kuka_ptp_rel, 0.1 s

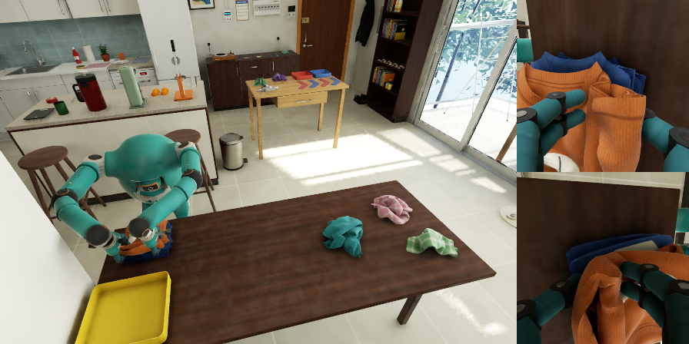R joints 127 36 -85 53 120 -108 -132, 549 -64 66, -45 -1 -89, -89 1 45, 35, tips 0 -26 144, 12 26 147, -12 26 146. L joints 127 39 -86 56 -58 107 47, 546 78 69, -46 0 -89, 89 0 -46, 36, tips 0 27 145, 12 -26 146, -12 -26 146. Torso joints 313. Base. Camera 1387 391 959, -81 14 -58, 20 98 -5

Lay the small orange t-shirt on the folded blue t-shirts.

R: PTP_REL {A1 1.03, A2 0.32, A3 -1.55, A4 0.25, A5 0.69, A6 1.12, A7 -0.42}
R: GRIP(38.7)
R: SET_thumb({thumb_x 0.0, thumb_y 4.2, thumb_z -1.1})
L: PTP_REL {A1 0.52, A2 0.36, A3 0.00, A4 0.74, A5 -0.68, A6 -0.87, A7 0.27}
L: GRIP(34.4)
